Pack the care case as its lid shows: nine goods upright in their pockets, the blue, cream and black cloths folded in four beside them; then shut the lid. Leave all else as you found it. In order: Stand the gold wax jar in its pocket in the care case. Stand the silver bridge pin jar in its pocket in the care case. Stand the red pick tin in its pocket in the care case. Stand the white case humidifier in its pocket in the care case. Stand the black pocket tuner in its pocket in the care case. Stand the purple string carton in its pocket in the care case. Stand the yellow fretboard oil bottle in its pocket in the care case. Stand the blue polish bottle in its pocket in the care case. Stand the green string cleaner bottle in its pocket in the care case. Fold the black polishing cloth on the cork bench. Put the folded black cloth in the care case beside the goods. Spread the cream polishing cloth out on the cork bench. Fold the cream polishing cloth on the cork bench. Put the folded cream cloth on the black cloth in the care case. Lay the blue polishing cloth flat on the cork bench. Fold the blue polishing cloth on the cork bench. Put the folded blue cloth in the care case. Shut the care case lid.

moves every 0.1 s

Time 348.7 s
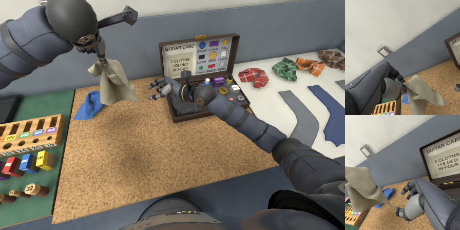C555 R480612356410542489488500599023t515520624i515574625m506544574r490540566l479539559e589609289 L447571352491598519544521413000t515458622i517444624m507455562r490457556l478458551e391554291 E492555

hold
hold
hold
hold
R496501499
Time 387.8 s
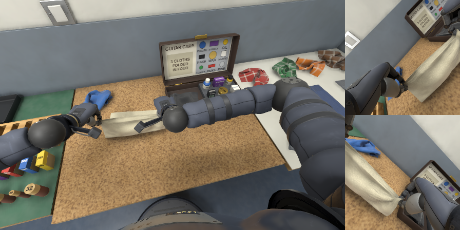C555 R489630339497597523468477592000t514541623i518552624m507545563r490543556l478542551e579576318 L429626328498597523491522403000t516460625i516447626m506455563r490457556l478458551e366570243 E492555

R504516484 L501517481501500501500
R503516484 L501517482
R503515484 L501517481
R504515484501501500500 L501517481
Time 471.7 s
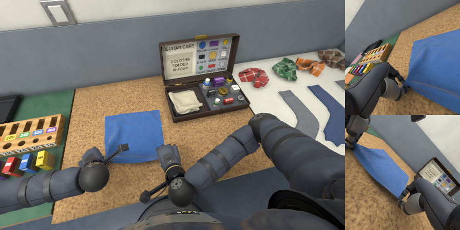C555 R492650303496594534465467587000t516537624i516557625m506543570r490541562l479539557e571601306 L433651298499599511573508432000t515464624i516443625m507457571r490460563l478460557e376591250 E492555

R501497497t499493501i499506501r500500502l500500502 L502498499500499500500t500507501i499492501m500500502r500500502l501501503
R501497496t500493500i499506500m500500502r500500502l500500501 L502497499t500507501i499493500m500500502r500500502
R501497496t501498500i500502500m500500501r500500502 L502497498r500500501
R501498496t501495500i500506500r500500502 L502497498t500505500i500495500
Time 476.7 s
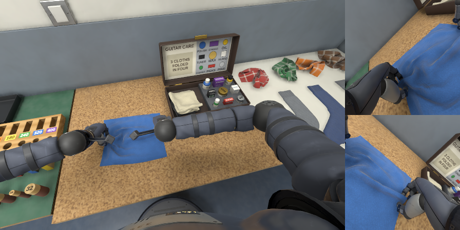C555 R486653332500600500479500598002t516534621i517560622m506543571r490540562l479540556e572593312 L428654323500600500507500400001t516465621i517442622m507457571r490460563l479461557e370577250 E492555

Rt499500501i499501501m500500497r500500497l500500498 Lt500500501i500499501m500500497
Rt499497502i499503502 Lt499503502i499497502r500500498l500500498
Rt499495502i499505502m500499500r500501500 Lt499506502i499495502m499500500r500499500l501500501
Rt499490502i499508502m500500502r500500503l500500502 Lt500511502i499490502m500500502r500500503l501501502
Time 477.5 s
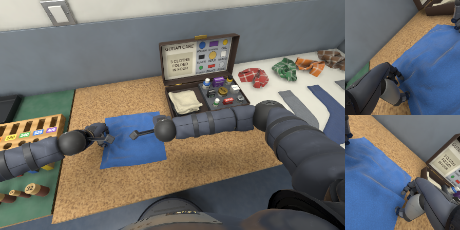C555 R486653332500600500479500598024t515520624i515573625m507544573r490540565l478539559e572593312 L428653323500600501507501400023t515480624i515427625m507456573r490460565l479461558e369577250 E492555

Ri499505500 Lt499507500i499495500l500500501
Rt500501500i500501500 Lt500501500i500499500l500500501
Rt501510499i501492499r500500499 Lt501491499i501507499r500499499
Rt501520497i502482497m500500497r500500497l501501498 Lt501481497i502517497m500501497r500500498l500499498
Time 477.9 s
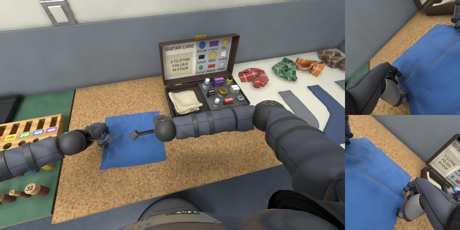C555 R486653332500600500479500598020t515523624i515571625m507544574r490540565l478539559e572593312 L428653323500600500507500400022t515478624i515428625m507456574r490460565l479461559e369577250 E492555

Rt503529492i504472492 Lt502471492i503527492m500500497r500500497l501500497
Rt503527491i504475491m500500497r500500497l501501497 Lt503470490i504528490m500500497r500500497l501500497
Rt501514496i501488496m500500497r500500497 Lt502482494i503516494m500500497r500500497l501499497
Rt500505500i500496500m500500497l500500498 Lt501493499i501506499m500500497r500500497l501500498
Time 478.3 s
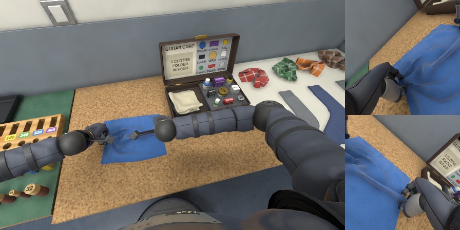C555 R486653331500600500479500598000t516539621i517555622m507544569r491540562l479540556e572593312 L428654323500600500507500400000t517460620i518445622m507456569r491460562l479460555e370577250 E492555

Rt500503500i499497500m500500497r500500497l500500498 Lt500495499i500505499m500500497r500500497l500500498
Rt500502500i500498500m500500497l500500498 Lt499498500i499503500m500500497r499500497l500500498
Rt500501500i500499500m500500499 Lm500500497l500500498
Rt500497501i500503501m500500502r500500502l500500502 Lt499500501i499501501m500500497r500499498l500499498
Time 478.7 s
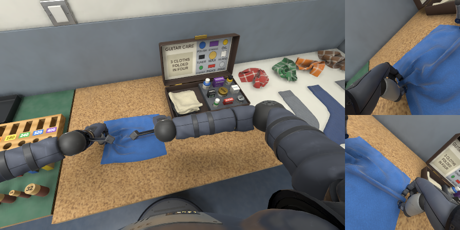C555 R486653332500600500479500598000t516539622i517556623m507544567r491540559l479540554e572593312 L428653323500600500507500400000t516461622i517445623m507456566r490460559l479461553e370577250 E492555

Rt500496502i499505502m499499508r499500507l500499506 Lt500494499i500505499
Rt500501500i499500500m500500505r499501505l500499504 Lt501493498i501506498m500499498l500499499
Rt500507498i500494498m500500499r500501499l500500499 Lt501494499i501505499r499499499l500499499
Ri501493498m500500497r500500497l501501497 Lt500498500i500502500
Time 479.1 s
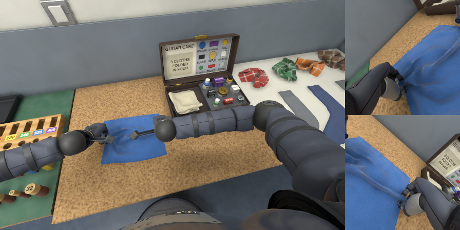C555 R486653332500600500479500598000t516540622i516556623m507544571r490541563l478539557e572593312 L428653323500600500507500400000t516461622i517445624m507455563r490459557l478459551e370577250 E492555

Rt501512496i502488496m500500497r500500497 Lt500492498i501507498r499498499l500499500
Rt502519492i503482492m500500497r500500497l501501498 Lt501487496i502512496
Rt503524489i505477488m500500497l500500498 Lt502479491i504519491
Rt503526488i505476487m500500497r500501497l500500498 Lt502477489i504522489
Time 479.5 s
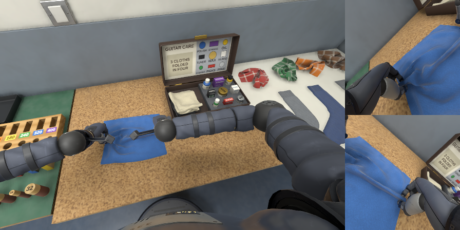C555 R486653332500600500479500598000t516540622i516555623m507544567r490540560l479540554e572593312 L428653323500600500507500400000t516460623i516445624m507455563r490457557l478458551e369577250 E492555

Ri505475487m500500497r500501497l500500498 Lt503473486i505526486
Rt503526487m500500497l500501498 Lt503472486
Rt503527487i505474486r500501498 Li505527485r500499499
Rm500501498l500501499 Lt503472486l500500499
Rr499501499l500501499 Li505528485
Ri505473486r499501499
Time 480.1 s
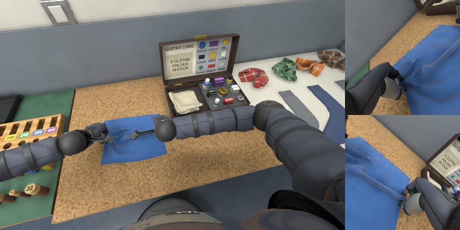C555 R486653332500600500479500598000t516541622i517556624m507545563r490542556l478542551e572593312 L428653323500600500507500400000t516460623i517445624m507455563r490457556l478458551e369577250 E492555

hold
Lt503471486
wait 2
Lt503471485
R500500500 L500501500
R500495501 L500496501
R500489501 L500490501
R501481501t503527486i505472485e501490506 L500482502
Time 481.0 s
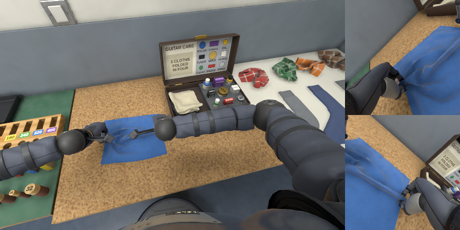C555 R486651332500600500479500598000t516541622i516556624m507545563r490543556l478542551e572592312 L428651323500600500507500400000t516459623i517445624m507455563r490457556l478458551e369576250 E492555

R502476501e501487507 L500476501
R502474502e501487506 L500473501500501500500
R501474501e501488505 L499474502
R501475502e501488506 L500475504499501500500
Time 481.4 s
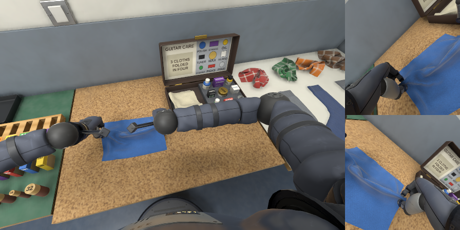C555 R487641332500600500479500598000t516541622i517556624m507545563r490543556l478542551e573587315 L427641324500600500506500400000t516459623i517445624m507455563r490457556l478458551e368572249 E492555

R502475504 L500476505499501500500
R502476507 L500476507500501500500
R502476510 L501476510
R502478511500499499500 L501477511500501500500
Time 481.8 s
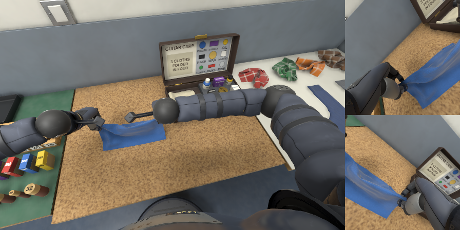C555 R488630335500600500479500598000t516541622i517556624m507545563r490543556l478542551e574581317 L428630327500600500505500400000t516459623i517445624m507455563r490457556l478458551e367568250 E492555

R502477511 L501477511e501489509
R502477511 L501477511e501490509
R502478511 L501478512
R502482514 L501482515500501500500
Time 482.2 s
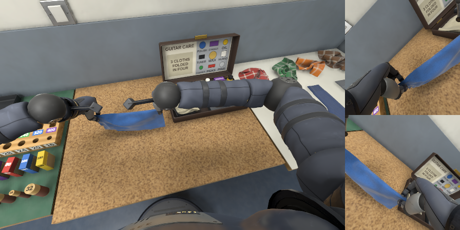C555 R488620339501600500478500598000t516541622i517556624m507545563r490543556l478542551e575576319 L428621331500600500505500400000t516459623i517445624m507455563r490457556l478458551e367565254 E492555

R501485518 L501486519
R501490522500499501500 L500490523500501500500
R501493523e502491502 L500492523500501500500
R501495518 L500494519
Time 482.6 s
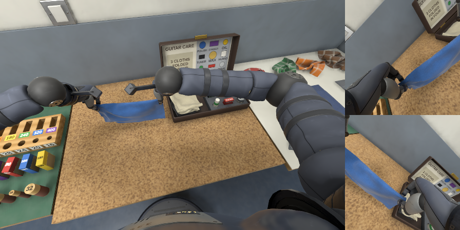C555 R489616348500600500477500597000t516541622i517556624m507545563r490543556l478542551e576572320 L428616340500600499503499400000t516459623i517445624m507455563r490457556l478458551e370564260 E492555

R500496512 L501496513501501500500
R500497506 L500498506
hold
hold
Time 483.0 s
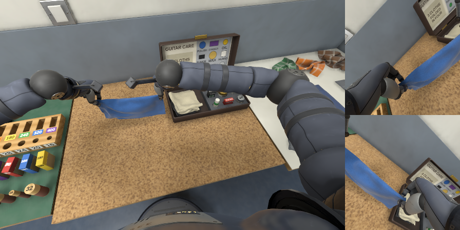C555 R489614352500600500477500597000t516541622i517556624m507545563r490543556l478542551e576571320 L428615344500600500502500400000t516459623i517445624m507455563r490457556l478458551e371564262 E492555

hold
Ri505472485
hold
hold
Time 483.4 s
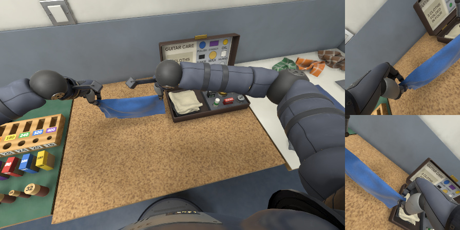C555 R489614352500600500477500597000t516541622i516556624m507545563r490543556l478542551e576571320 L428615344500600500502500400000t516459623i517445624m507455563r490457556l478458551e371564262 E492555

R500503501501500500500 L500503502
R500507504 L500507504501501500500
R500512507502499500500 L499512507502501500500
R499515510503498500500 L498515509503501501500
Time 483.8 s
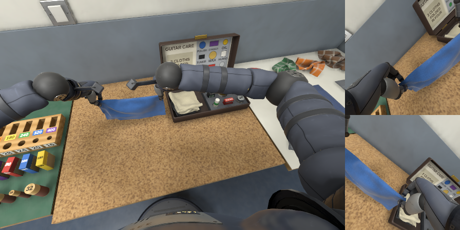C555 R489617353500600502477498597000t516541622i516556624m507545563r490543556l478542551e576573320 L428617346500600502501502400000t516459623i517445624m507455563r490457556l478458551e371566262 E492555

R499517511504498500500 L498516510504502501500
R499517510504498500500 L499517510504502500500
R500516502505499501500 L499517503505501500500
R501515492506499501500 L501516492506501501500
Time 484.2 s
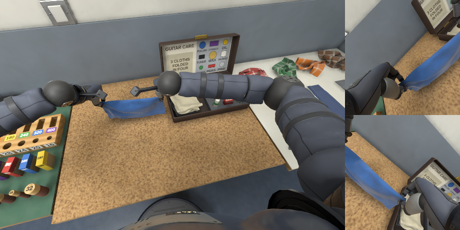C555 R488624357499600508474493596000t516541622i516556624m507545563r490543556l478542551e576576318 L427625349500600507499507400000t516459623i517445624m507455563r490457556l478458551e372569262 E492555

R502515485506500501500e506509495 L501514485506500501500
R502514483506500501500 L502513484506500501500
R503515484507500501500 L502514484507500501500
R503515485506500501500 L503516485507500501500
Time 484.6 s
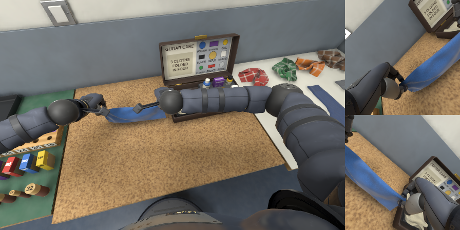C555 R489631351498599517474483595000t515541622i516556624m507545563r490543556l478542551e578581316 L428631343498599517498517401000t516459623i517445624m507455563r490457556l478458551e370573256 E492555

R502515485506500501500 L502515485506500501500
R502514484506500501500 L502514484505500501500e497505488
R502513483506500500500 L502513483506500500500e498504488
R502513483506500500500 L502513483506500500500
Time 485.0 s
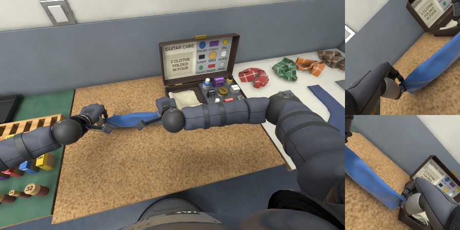C555 R490637345497597526474475593000t515541622i516556624m507545563r490543556l478542551e579587313 L429637337497597525498525403000t516459623i517445624m507455563r490457556l478458551e369576251 E492555

R502513483506500501500 L503513482505500501500
R503513482505500501500 L502513483505500501500
R503513482505500501500e499511494 L502512483506500501500
R502512483506500500500e498510495 L502512482506500501500
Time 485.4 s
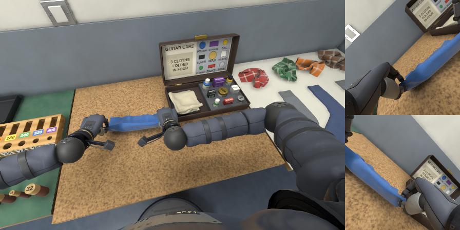C555 R491642337496594533475467591000t515541622i516556624m507545563r490543556l478542551e579592310 L430642330496594533498533406000t516459623i517445624m507455563r490457556l478458551e369579245 E492555

R502511482506500500500e498511494 L503512482505500501500
R502511482505500501500 L503511482505500500500
R503511482505500501500 L503510482505500500500
R503511482505500501500 L502510482505500501500
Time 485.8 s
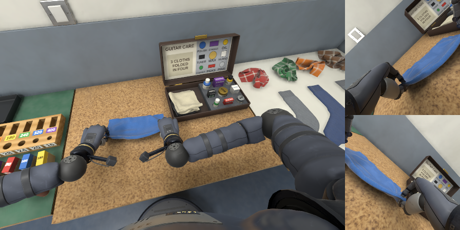C555 R492647330495591541475459588000t515541622i516556624m507545563r490543556l478542551e579597307 L431647322495591540498540409000t516459623i517445624m507455563r490457556l478458551e369582240 E492555

R503509481504500500500 L502509481504500501500
R502507480502500500500 L502507481
R502505483501500500500e497506496 L502505484501500500500
R501503488501500500500 L502504487501500500500
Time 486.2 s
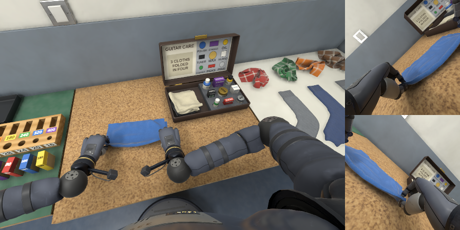C555 R493650322495589545475456586000t515541622i516556624m507545563r490543556l478542551e578602304 L432650315495590544497544410000t516459623i517445624m507455563r490457556l478458551e369583236 E492555

R501502494 L501502492
hold
hold
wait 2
R500499498 L500500499
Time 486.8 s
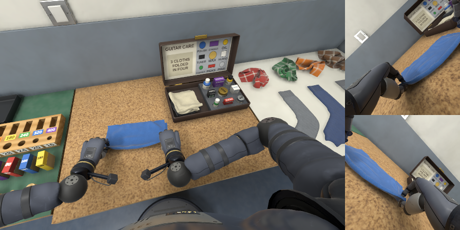C555 R493650321495589545475455586000t515541622i516556624m507545563r490543556l478542551e577602303 L432650313495589545497544410000t516459623i517445624m507455563r490457556l478458551e369583235 E492555

R501499496t503524489i505475488 L500499497t502477489i504524488m500500501r500501501l500501501
R501499495t502517493i503481492m500500502r500499502l500499501 L500499495t500492497i501510496m500500502r500503504l501501503
R502499496t501502499i501496498m500500504r500498506l501499503 L500499495t499506501i499496501m500503508r500502508l501502507
R501498496t498490502i497506501m500500508l501498507 L500499496t499511501i498492501m499501509r500501505l501501505
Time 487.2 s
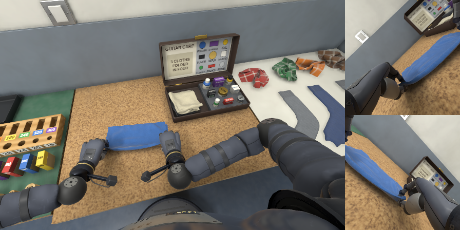C555 R493650319495589545475455586000t516542622i524554624m507545565r490541558l478541552e577603303 L432650311495589545497544410000t515460623i516444624m507456566r490459560l478460554e369583234 E492555

R501498496l501499504 L500499496r500500503
R501499496t500484502i495513501m500500506r500500502 L501499496t500510501i499491501m500499504r500500502l500500502
R501499496t500494500i497505500m500499504r500500502l500500502 L500498495t500504500i500496500m500500502
R501499496t501493500i499507500m500500502 L500498495t500506500i500494500r500500502
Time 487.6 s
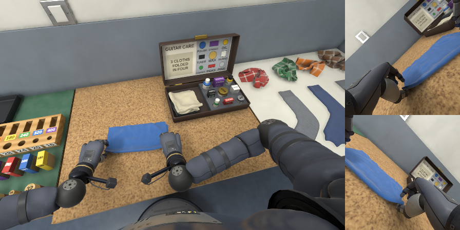C555 R494649317495589545475455586012t514528624i515566625m507544573r490541563l479540557e578603302 L432649310495589545497544410011t515472624i515435626m506456574r490459564l478461558e368582233 E492555

R501498496t501498500i500503500m499499501r500500502 L500499496t500502500i500498500r500500502l501500501
R501499496t500494500i500506500r500500502l500500501 L500499496t500506500i500494500
R501499496 L500499496r500501501l500500501
Rr500500502
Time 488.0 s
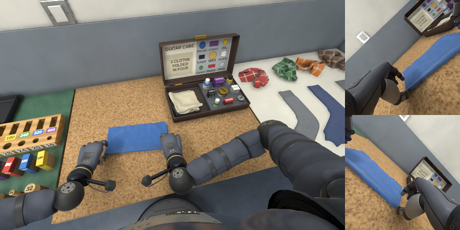C555 R494649316495589545475455586019t515523624i515571625m506543574r490541565l478540559e578604302 L432649308495589545497544410019t515477624i515429626m506457574r490459566l479461559e368581232 E492555

Rl501499501
hold
hold
R501495500497499499500t500499500i500501500 L500494500497501500500t500501500i499499500
R501488500493497498500t500498500i500502500e505488508 L500488500493503501500t500502500i499498500
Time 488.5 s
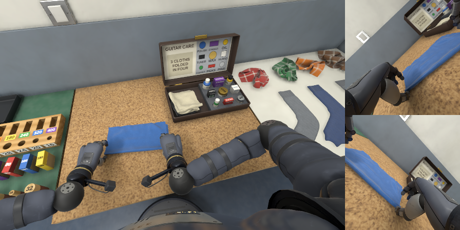C555 R495648315495590544474457586021t515522624i515572625m506543574r490540566l479539560e578603302 L432648308495590543497543410021t515478624i515428626m506457574r490460566l478461559e368581232 E492555

R501481501490494497500e508481513 L499481501489506501500
R501477502487492496500t501498500i500502500e511477514 L500478501487508501500t500503500i500498500
R501479507487490495500e515474513 L501479502488510502500
R500483512489487496500t500498500i500502500e517470512 L502483503491513502500i500498500
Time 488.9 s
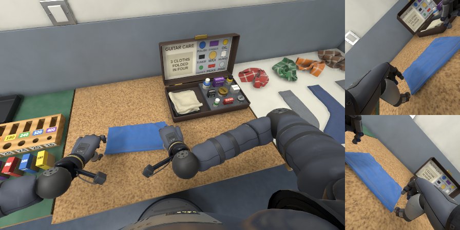C555 R495641316496595530465471589024t515520624i515574625m506543574r490540566l479539560e583594307 L432641307496595530488529405025t515481624i515426626m506457574r490460566l478461559e365571232 E492555

R500487516491486496500 L502487504494514502500
R500488518492485497500t500498500i500502500 L502489505495515502500t500502500i500498500
R500489518492485497500 L502489506495515503500
R501489518491485497500t500498500i500502500 L503489506495515503500t500502500i500498500
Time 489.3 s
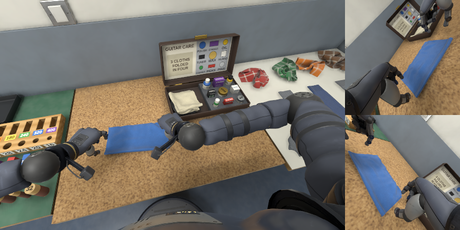C555 R495635323497599514443487581027t515518624i515577625m506543574r490540566l479539560e590581311 L433635309498598521465518408028t514483624i515423626m506457574r490460566l478461559e363565232 E492555

R500489518491485497500 L502489505495515502500
R500489518492485497500t500498500 L502489505496514502500t501502500
R500491515493488498500e503474506 L502491504497512502500
R500493510495492499500 L502494503497509501500
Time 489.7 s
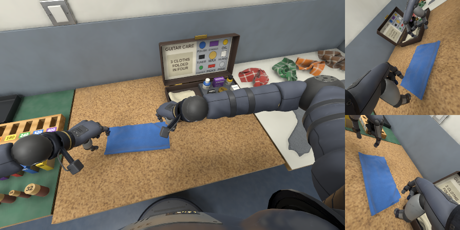C555 R495631330500600502427498568030t515516624i515578625m506543574r490540566l479539560e593570314 L434631311498599515446512416030t515485624i515422626m506457574r490460566l478461559e363562234 E492555

R500496505497496499500
L500499500
hold
hold
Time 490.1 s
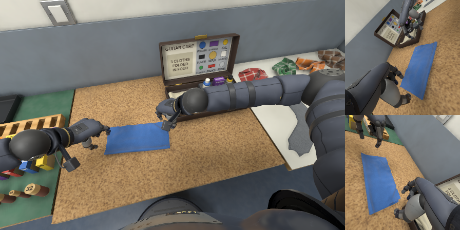C555 R495630331501600500425501566030t515515624i515578625m506543574r490540566l479539560e593567314 L434630312499599514443510418031t515485624i515422626m506457574r490460566l478461559e363561235 E492555

R495502502500496501500 L506502500501504501500
R489503504500492501500t500499500i500501500 L513504501501508502500i500499500
R483505507500488500500 L520506502501513503500e503506519
R479507509500485499500i500501500 L525507502502516503500t500501500i500498500e505506524
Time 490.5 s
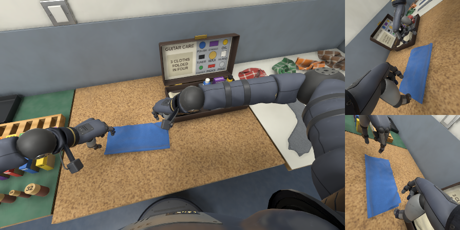C555 R491631332500600500418500557031t515515624i515578625m506543574r490540566l479539560e590567316 L439631312498599515434510425031t515485624i515422626m506457574r490460566l478461559e363563239 E492555

R477507510500484500500 L528508502502517503500i500499500e506509525
R476507509500483501500t500499500i500501500 L528509501502518503500i500499500
R476507509500483500500 L528509501502518504500
R477507509501483500500t500499500i500501500 L528508501503517504500t500501500i500499500
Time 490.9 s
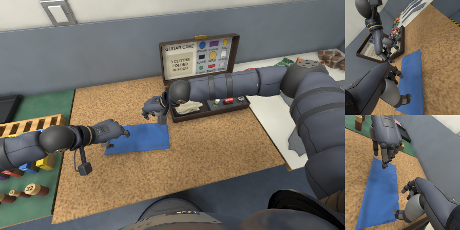C555 R481634336501600499407501535032t515514624i515579625m506543574r490540566l479539560e580564320 L451635313497598519417508445032t515486624i515420626m506457574r490460566l478461559e367568250 E492555

R477508508501485500500 L526509502503516503500
R477509505500486501500t500499500i500501500 L522510501502514502500t500501500i500499500
R476512501500489501500 L516511500501510502500
R476515497500491500500t500499500i500501500e475509502 L511513499501507502500t500501500i500499500
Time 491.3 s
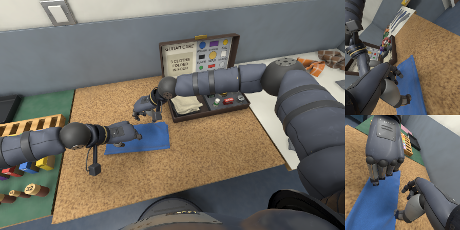C555 R471638339500600500401500516033t515513624i515580625m506543574r490540566l479539560e569566323 L460639313497597523407506463034t515487624i515420625m506457574r490460566l478461559e371571259 E492555

R476517495500492500500e474510501 L508515499501506501500
R478517496501493500500 L507516499500505501500
R484521497501495500500 L506519499500503501500
R492524498 L504522500500502501500
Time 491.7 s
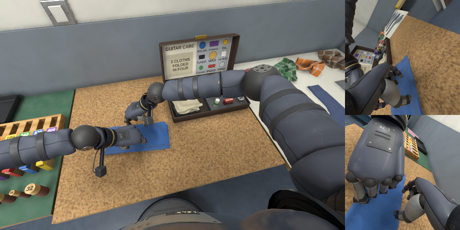C555 R462646337501600500400501506034t515513624i515581625m506543574r490540566l479539560e559571323 L463646313497597523405504470034t515487624i515419625m506457574r490460566l478461559e374575263 E492555

R498522499 L502521500
R499516499 L500516500
R500509500 L500509500
hold
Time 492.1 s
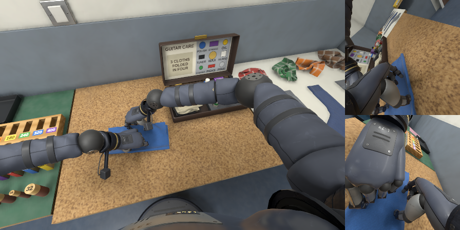C555 R460653337500600500400500505034t515513624i515580625m506543574r490540566l479539560e557576321 L463653314496597524404504471035t514487624i515419625m506457574r490460566l478461559e375578264 E492555

hold
Ri500502500 L499502500500500499500t502501501
Rt501499500
Lt503501501
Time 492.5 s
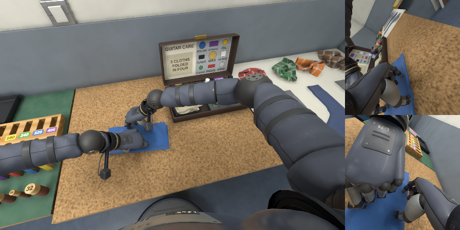C555 R460653337500600501400500505034t515513624i515580625m506543574r490540566l479539560e557576322 L464653314497597524404504471035t513487624i515419625m506457574r490460566l478461559e375578264 E492555

Rt501499501
Rt500502500i500499500 Lt502500500i500501500
Rt500508500i500493500m501500499r500500499l500500499 Lt502491499i501509499m500500499r500499499l501500499
Rt501513499i501487499m501500497r500500497l500500497 Lt503483498i502517498m500500497r500500497l501500497
Rt501517498i501484498l501500497 Lt503477496i502521496
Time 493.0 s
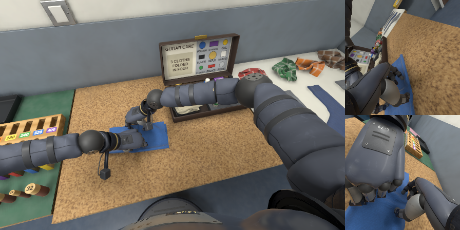C555 R460653337500600501400500505022t515521624i516572625m507543572r490540565l479539558e557576322 L463653314497597524404504471019t514478623i516431624m506457572r490460564l479460557e375578264 E492555

Rt501515498i502486498m500500497r500500497 Lt502483497i501514497m500500497r500500497
Rt500508499i500493499m500500497r500500497l501501497 Lt501493499i500505499m500500497r500500497l501500498
Rt500502500i500499500m500500497 Lt500501501i499498501m500500497l501499498
Ri499501501r500500498l500500498 Lt500504502i499496502r500500498l500500498
